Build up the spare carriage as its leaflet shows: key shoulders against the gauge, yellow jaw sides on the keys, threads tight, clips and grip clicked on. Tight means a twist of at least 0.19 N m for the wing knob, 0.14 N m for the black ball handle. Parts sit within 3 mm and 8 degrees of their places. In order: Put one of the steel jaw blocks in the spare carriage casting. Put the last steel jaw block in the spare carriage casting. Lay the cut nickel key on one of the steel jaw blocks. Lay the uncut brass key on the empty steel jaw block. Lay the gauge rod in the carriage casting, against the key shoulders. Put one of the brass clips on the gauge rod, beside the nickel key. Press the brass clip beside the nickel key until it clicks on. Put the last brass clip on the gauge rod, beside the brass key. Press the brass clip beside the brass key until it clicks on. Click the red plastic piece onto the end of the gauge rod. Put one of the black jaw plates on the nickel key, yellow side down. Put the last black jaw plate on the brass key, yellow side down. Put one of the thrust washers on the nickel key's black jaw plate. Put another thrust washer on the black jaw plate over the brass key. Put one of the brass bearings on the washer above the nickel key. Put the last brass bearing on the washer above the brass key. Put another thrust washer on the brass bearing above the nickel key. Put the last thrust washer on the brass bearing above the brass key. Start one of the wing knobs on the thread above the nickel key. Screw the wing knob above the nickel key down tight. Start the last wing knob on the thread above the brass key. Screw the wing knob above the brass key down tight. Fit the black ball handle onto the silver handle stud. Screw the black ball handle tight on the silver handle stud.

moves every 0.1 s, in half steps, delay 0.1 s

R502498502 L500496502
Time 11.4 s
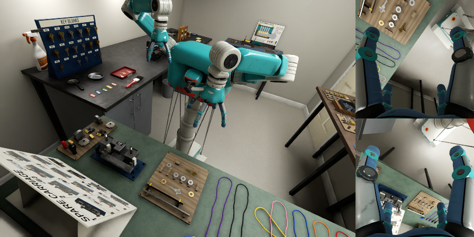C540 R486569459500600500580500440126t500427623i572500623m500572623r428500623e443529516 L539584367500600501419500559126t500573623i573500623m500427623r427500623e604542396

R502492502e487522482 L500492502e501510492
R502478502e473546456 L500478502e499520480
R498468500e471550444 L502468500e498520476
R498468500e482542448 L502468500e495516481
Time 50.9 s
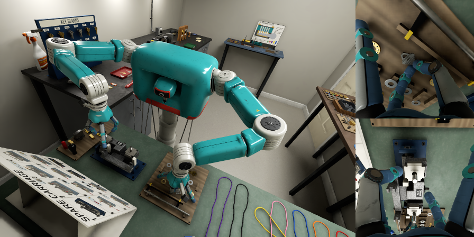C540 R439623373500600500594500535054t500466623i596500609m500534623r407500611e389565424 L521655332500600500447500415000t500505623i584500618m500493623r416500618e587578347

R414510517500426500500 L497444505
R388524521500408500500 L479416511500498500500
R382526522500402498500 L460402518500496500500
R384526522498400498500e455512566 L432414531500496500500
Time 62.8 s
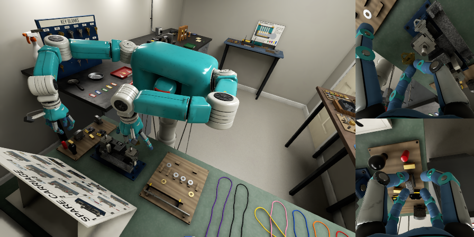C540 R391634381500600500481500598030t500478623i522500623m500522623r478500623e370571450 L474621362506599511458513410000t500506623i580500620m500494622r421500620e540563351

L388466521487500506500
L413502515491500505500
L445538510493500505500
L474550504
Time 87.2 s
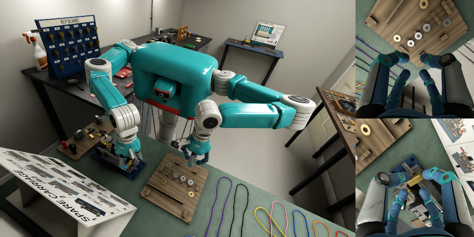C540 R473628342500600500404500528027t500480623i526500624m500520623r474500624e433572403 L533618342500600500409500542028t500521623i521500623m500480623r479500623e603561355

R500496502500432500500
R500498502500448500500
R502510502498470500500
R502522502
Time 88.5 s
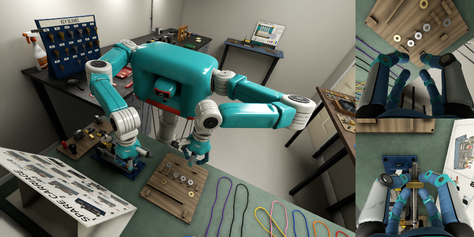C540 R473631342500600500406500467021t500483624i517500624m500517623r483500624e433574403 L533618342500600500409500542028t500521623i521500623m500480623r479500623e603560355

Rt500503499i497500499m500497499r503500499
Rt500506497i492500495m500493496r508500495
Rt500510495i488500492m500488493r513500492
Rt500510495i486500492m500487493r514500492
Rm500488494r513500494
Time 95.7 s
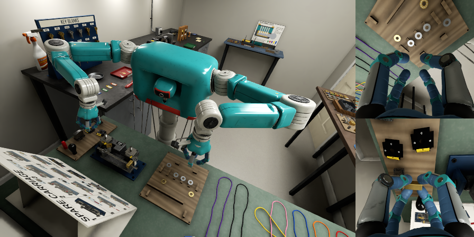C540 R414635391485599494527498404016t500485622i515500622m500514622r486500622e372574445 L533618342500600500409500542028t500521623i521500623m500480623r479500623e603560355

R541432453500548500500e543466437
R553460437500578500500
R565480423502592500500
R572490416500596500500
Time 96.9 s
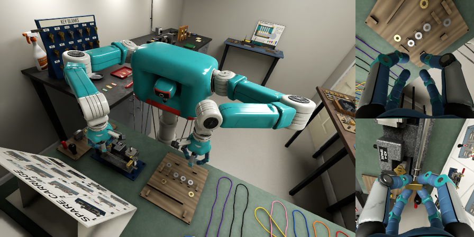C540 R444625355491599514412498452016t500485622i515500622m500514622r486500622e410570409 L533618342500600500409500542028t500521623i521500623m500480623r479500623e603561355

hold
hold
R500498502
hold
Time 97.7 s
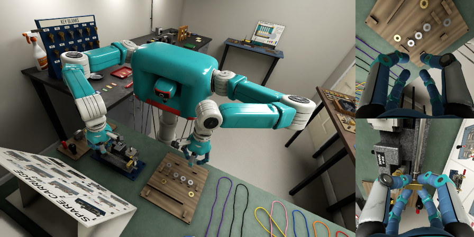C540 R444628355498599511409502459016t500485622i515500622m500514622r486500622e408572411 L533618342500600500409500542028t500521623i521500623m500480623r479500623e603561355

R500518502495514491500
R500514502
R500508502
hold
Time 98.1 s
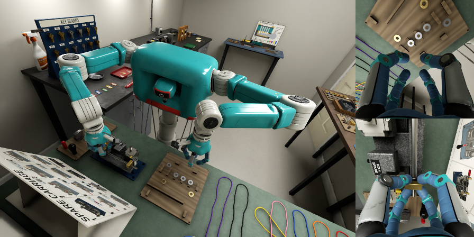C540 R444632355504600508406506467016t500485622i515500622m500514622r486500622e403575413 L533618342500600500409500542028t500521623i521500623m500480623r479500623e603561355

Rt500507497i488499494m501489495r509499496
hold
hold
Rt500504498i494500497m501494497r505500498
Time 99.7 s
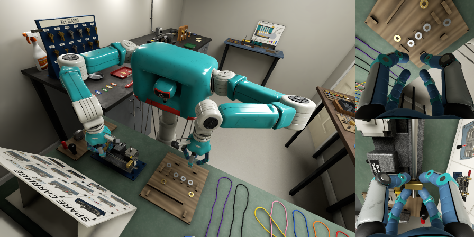C540 R444631355503600506406505466023t500481622i519500622m500518623r482500622e403575413 L533618342500600500409500542028t500521623i521500623m500480623r479500623e603561355

R503478504491502505500t500499500r498500500
R503484504492500503500t500499501i502500501m500503501r498500501
R500490502t500498501r498500501
hold
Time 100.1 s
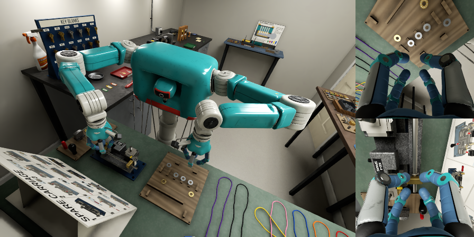C540 R444628356500600500406500466026t500480623i520500623m500520623r481500622e401573414 L533618342500600500409500542028t500521623i521500623m500480623r479500623e603561355

hold
Rr499500500
R500498502500508500500t500505500i495500500m500494500r504500500
R500498502500524500500
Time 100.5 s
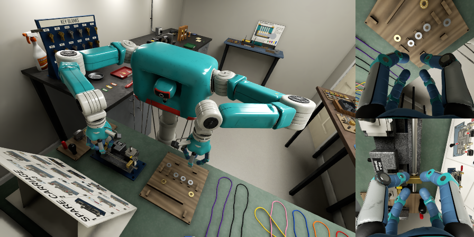C540 R444628356500600500406500467028t500479623i520500623m500520623r480500623e401572414 L533618342500600500409500542028t500521623i521500623m500480623r479500623e603561355

R500498502500536500500t500505500i494500500
R500496502500542500500t500505500i494500500m500494500r505500500
R502496502500544500500t500505500i494500500m500495500r505500500
R502498502500546502500r505500500
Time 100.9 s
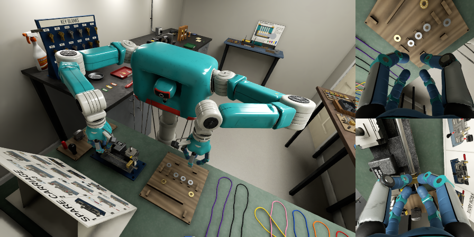C540 R444628356500600500400500494015t500486623i514500624m500514624r485500623e401572414 L533618342500600500409500542028t500521623i521500623m500480623r479500623e603561355

R500498502500546502500t500503498i494500497m500494497r505500498
R500498502500546500500t500508496i487500493m500487493r512500494
R500498502500544500500t500501500i501500500m500500499r501500500
R500498502500538500500t500499502i503500502m500503502
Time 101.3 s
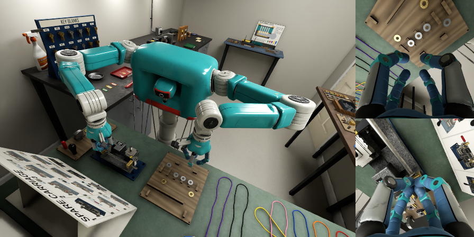C540 R444628356500600500404500528002t500492621i507500621m500507621r492500621e401572414 L533618342500600500409500542028t500521623i521500623m500480623r479500623e603561355

R502502502500526500500
R500512502
R500518502
R501524504500500500500
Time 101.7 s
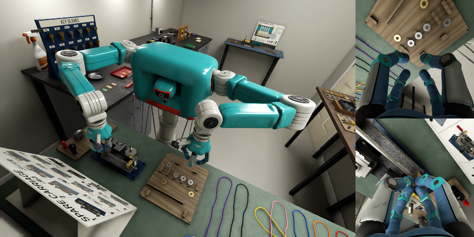C540 R444629355500600500410500543008t500489624i510500623m500511623r490500622e401572414 L533618342500600500409500542028t500521623i521500623m500480623r479500623e603561355

R501528504
Rr499500502
R501526504
hold
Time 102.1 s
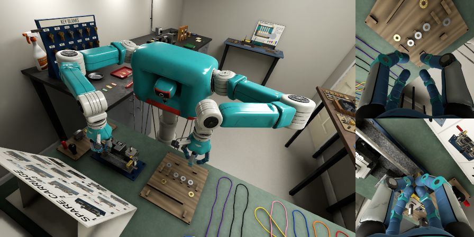C540 R444629355500600499410500544008t500489624i510500622m500511624r490500622e401573414 L533618343500600500409500542028t500521623i521500623m500480623r479500623e603561355

hold
R500508502t500492500i510500502m500508500r489500503
R500492502502492500500t500490499i514500501m500510499r485500502
R500488502502466500500i516500502m500509500r483500502
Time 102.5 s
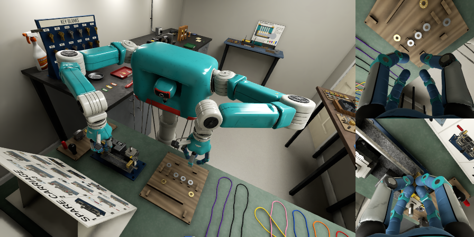C540 R444629355500600500410500543014t500486624i512500622m500514623r489500622e401573414 L533618342500600500409500542028t500521623i521500623m500480623r479500623e603561355

R501490504500440500500i510500501r487500501
R501494504500424500500t500498500i501500500r498500500
R500496502500422500500i497500499m500501500r503500499
R500498500500432500500
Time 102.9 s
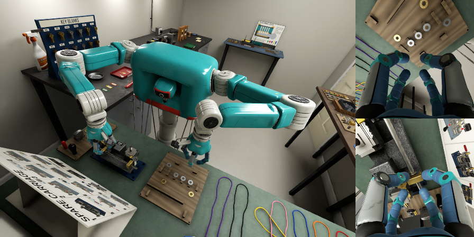C540 R444628356500600500400500506027t500480623i524500624m500520623r475500624e401572414 L533618342500600500409500542028t500521623i521500623m500480623r479500623e603561355

R502500502500446500500
R502510502500470500500
R500520502i499500500r501500500
R500516500
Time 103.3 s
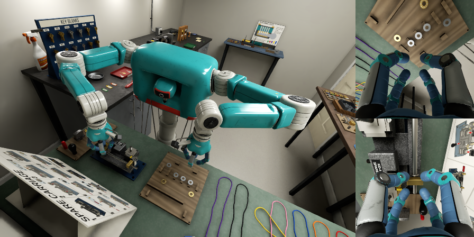C540 R444630356500600500406500467028t500479623i521500623m500521623r479500623e401573414 L533618342500600500409500542028t500521623i521500623m500480623r479500623e603561355

R500504502498500500500
hold
R500496502500500500500
hold
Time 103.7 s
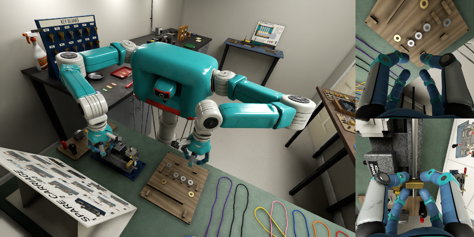C540 R444631356500600500406500467028t500479623i521500623m500521623r479500623e401574414 L533618342500600500409500542028t500521623i521500623m500480623r479500623e603561355

hold
Rt500504500i496500500m500496500r504500500
Ri495500500m500495500r505500500
Rt500505500m500495500r505500500
Rt500505500i495500500m500495500r506500500
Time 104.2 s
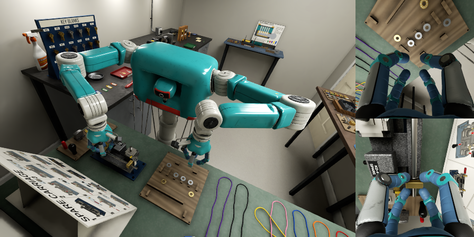C540 R444631356500600500406500467023t500482623i518500623m500518623r481500623e401574414 L533618342500600500409500542028t500521623i521500623m500480623r479500623e603561355

Rt500505500i495500500m500494500r506500500
Rt500502499i497500498m500496498r504500498
Rt500505497i492500496m500491495r508500495
Rt500508495i487500493m500487492r513500492
Rt500509495i487500493m500487493r513500493
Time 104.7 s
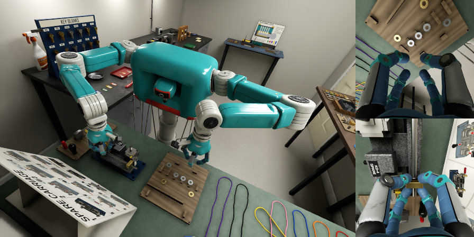C540 R444631356500600500406500467018t500484623i516500623m500515624r485500623e401574414 L533618342500600500409500542028t500521623i521500623m500480623r479500623e603561355

Rt500508496
hold
R500492502
R500488502i489500494
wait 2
Rt500506497i491500496m500491496r509500496 L496478503
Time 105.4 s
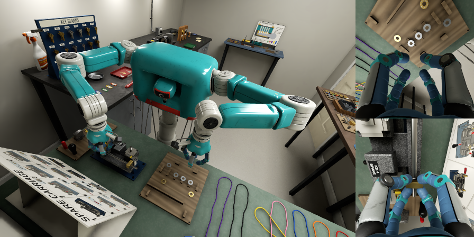C540 R444631356500600500406500467016t500485623i515500622m500514623r486500623e401574414 L533618342500600500409500542028t500521623i521500623m500480623r479500623e603561355

R500492502t500502499i497500499m500497499r503500499 L486464500
Rt500499500i501500500m500501500r499500500 L451470495500502500500
R500490502t500498500i502500500m500502500r498500500 L413486489500504500500
R500474502t500497499i503500499m500503499r497500499 L392494484500506500500
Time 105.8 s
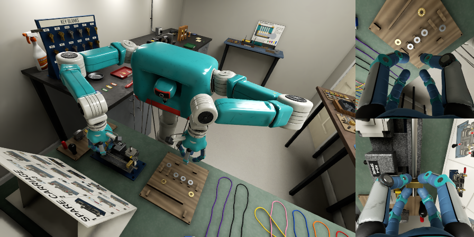C540 R444631356500600500406500467019t500484623i516500623m500516623r484500623e401574414 L525613341500600500410500543028t500521623i521500623m500480623r479500623e599559353

R499458506500504500500r497500499 L388496483e386502471
R492450526500528500500t500497500i503500500m500503500r497500500 L388498485498504500500e388500481
R483450547500556500500 L388496485498506500500
R475460562500578500500i502500501m500502501r498500501 L388496485498506500500
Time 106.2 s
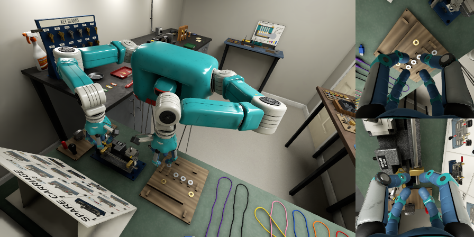C540 R443622359500600500402500481025t500481622i519500622m500519623r481500623e399570415 L501613337501600500411500546028t500521623i521500623m500480623r479500623e575560347

R470466571502592500500 L390496484498506502500
R469468578502598500500 L403496487
R469470578500600500500m500501500 L420498490500504500500
R469470578500600500500 L448508494
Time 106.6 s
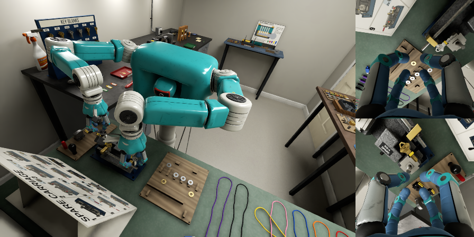C540 R436615374500600499412500547027t500480623i520500623m500520623r480500623e388564425 L478612333500600500413500549028t500521623i521500623m500480623r479500623e550562348

R469470576502598500500 L477518497
R471468575502598500500 L496512499498500502500
R471468575502598500500
R471470575502596500500e470466569
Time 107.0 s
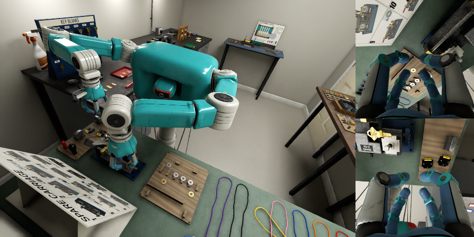C540 R429609390500600499467501594027t500480623i520500623m500521623r480500623e378559439 L473615332500600500414500550028t500521623i521500623m500480623r479500623e542564350

R472474571502592500500e476468568
R477476560502580500500e481476562 L502498502
R481482547502564500500e488482550
R488498530500540502500
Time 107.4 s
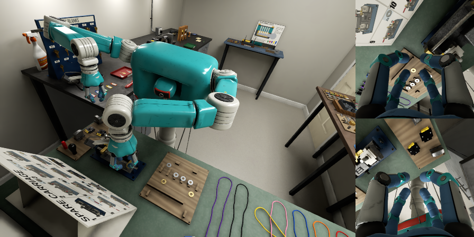C540 R424604403500600500525500597028t500480623i520500623m500521623r480500623e372552454 L473615332500600500414500550028t500521623i521500623m500480623r479500623e543564350

R494512515500520502500
R499510506
R500502502
hold
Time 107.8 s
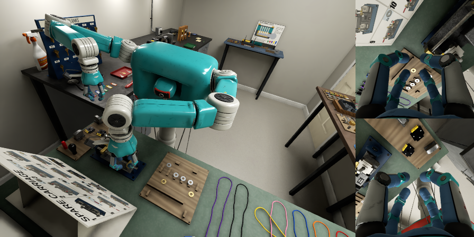C540 R422605407500600500543500590028t500480623i520500623m500521623r480500623e371552459 L473615332500600500414500550028t500521623i521500623m500480623r479500623e543564350

hold
hold
B500500494
B500500483
B500500470
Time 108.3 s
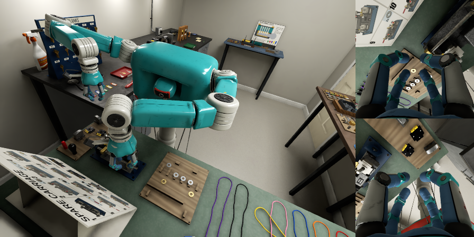C540 R422605408500600500544500590028t500480623i520500623m500521623r480500623e371552459 L472615332500600500414500551028t500521623i521500623m500480623r479500623e542564350

L499496504 B500499459
R499498504 B500497449
L498498502 B500496441
B500494434
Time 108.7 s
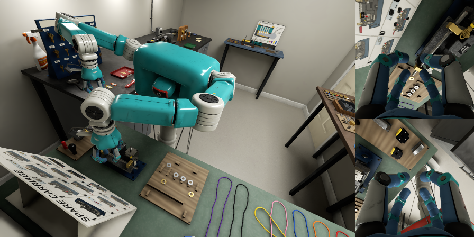C540 R417605419500600500555500583028t500480623i520500623m500521623r480500623e373552474 L456615338500600500421500562028t500521623i521500623m500480623r479500623e530564346

L498498502 B500492429
B500489427
R500498502 B500487426
B501484426
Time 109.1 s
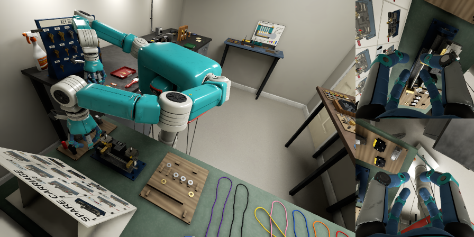C540 R412605439500600500572500570028t500480623i520500623m500521623r480500623e380552501 L433615351500600500437500577028t500521623i521500623m500480623r479500623e507564343

B502481427
B503479434
B503476442
B504474452
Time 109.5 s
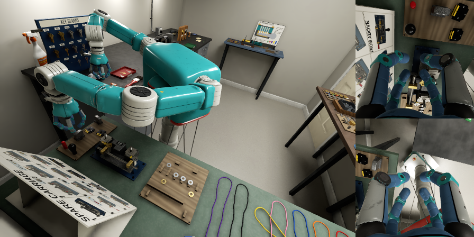C540 R411606459500600500585500552028t500480623i520500623m500521623r480500623e394552527 L412615369500600500455500589028t500521623i521500623m500480623r479500623e483564345

B504472462
L500498500 B503470476
B502469486
R506496499500500500500 B502469489
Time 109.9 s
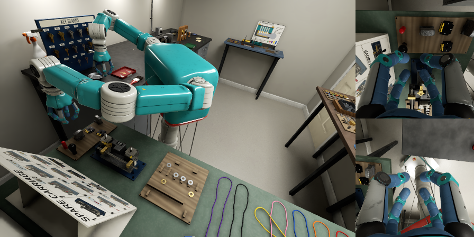C540 R411606468500600500590500543028t500480623i520500623m500521623r480500623e404552540 L403616377500600500464500593028t500521623i521500623m500480623r479500623e469564348

hold
L502496502
hold
hold
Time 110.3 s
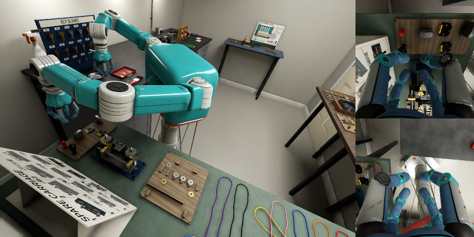C540 R411606469500600500591500542028t500480623i520500623m500521623r480500623e405552541 L402615379500600500466500594028t500521623i521500623m500480623r479500623e467564348

hold
L498486500 B500500500
L491484495
L478520489
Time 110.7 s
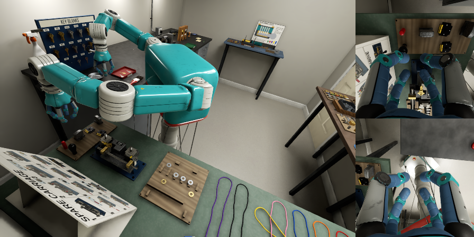C540 R411606469500600500591500542028t500480623i520500623m500521623r480500623e405552541 L402615378500600500466500594028t500521623i521500623m500480623r479500623e467563348

L462564477
L458582478
L465572483
L480552491
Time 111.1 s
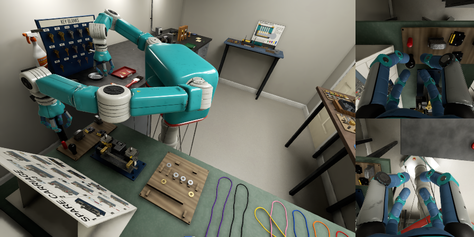C540 R411606469500600500591500542028t500480623i520500623m500521623r480500623e405552541 L394627374501600500466500594028t500521623i521500623m500480623r479500623e463570353

L493534497
L500516498
hold
hold
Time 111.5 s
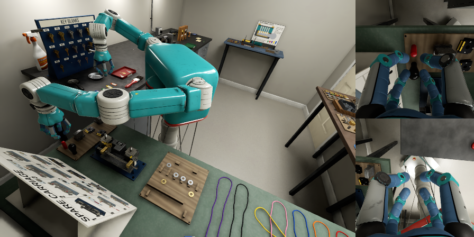C540 R411606469500600500591500542028t500480623i520500623m500521623r480500623e405552541 L392634373500600500466500594028t500521623i521500623m500480623r479500623e462575356

L502496502
L502500502
L504516499
L506536497
L503546495
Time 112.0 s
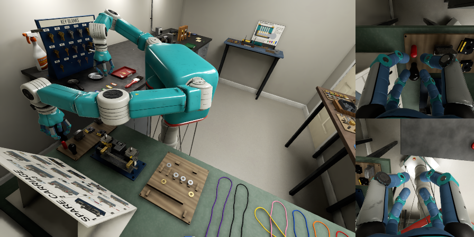C540 R411606469500600500591500542028t500480623i520500623m500521623r480500623e405552541 L392636373500600500466500594028t500521623i521500623m500480623r479500623e462576356

L504548497
L502538500
L502522502
L502508502
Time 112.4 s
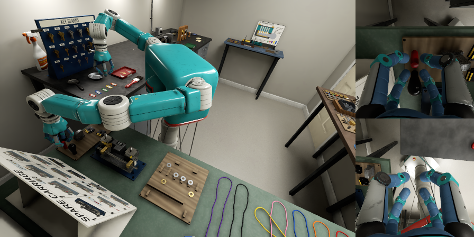C540 R411606469500600500591500542028t500480623i520500623m500521623r480500623e405552541 L392645372500600500466500594028t500521623i521500623m500480623r479500623e462582356

hold
hold
Lt500496500i496500500m500504500r505500500
Li495500500m500505500
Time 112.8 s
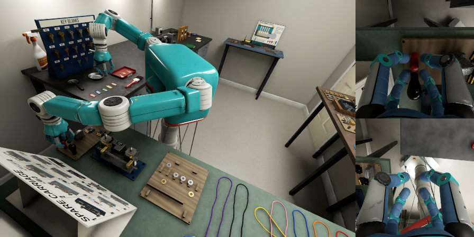C540 R411606469500600500591500542028t500480623i520500623m500521623r480500623e405552541 L392648372500600500466500594028t500521623i521500623m500480623r479500623e462582356

Lt500495500m500505500r505500500
Lt500495500i495500500m500505500r506500500
Lt500495500i495500500m500505500r506500500
Lt500495500i495500500m500505500r506500500
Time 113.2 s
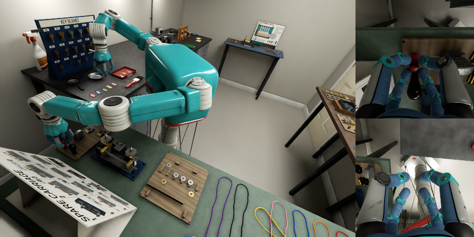C540 R411606469500600500591500542028t500480623i520500623m500521623r480500623e405552541 L392648372500600500466500594018t500516623i516500623m500484623r485500623e462582356

Lt500495500i495500500m500506500r506500500
Lt500495497i491500495m500509495r510500495
Lt500483488i474500481m500527480r527500480
Lt500473477i462500464m500538463r538500462
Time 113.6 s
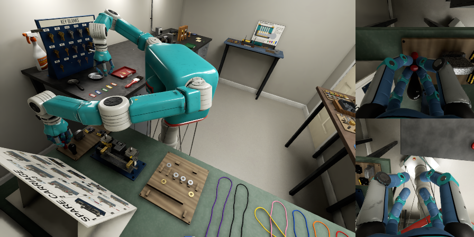C540 R411606469500600500591500542028t500480623i520500623m500521623r480500623e405552541 L392647372500600500466500594012t500512624i513500624m500487624r488500625e462582356

Lt500470474i460500458m500540458r540500457
Lt500472476i460500459m500539460r539500459
Lr538500461
Lt500473478
